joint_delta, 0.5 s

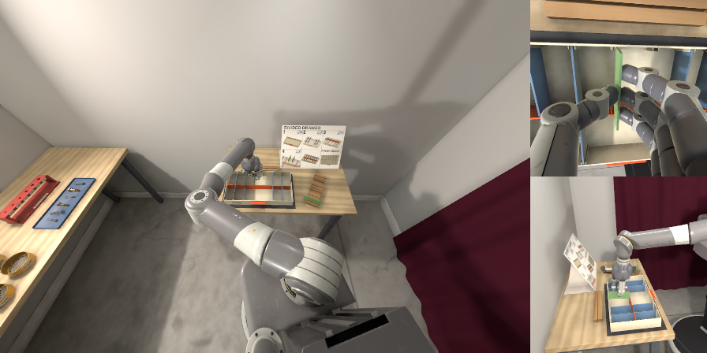R joints -48 99 -82 84 70 85 47, 701 8 95, 9 -15 -98, -31 -94 12, 0, tips 0 -11 176, 30 9 178, 0 9 178, -30 10 178. Torso joints 919. Base. Camera 12 136 978, 59 -17 -79, -28 -96 0

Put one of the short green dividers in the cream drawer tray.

R524498506462469523506500t500520490i500490495m500488495r500490496 B500500500
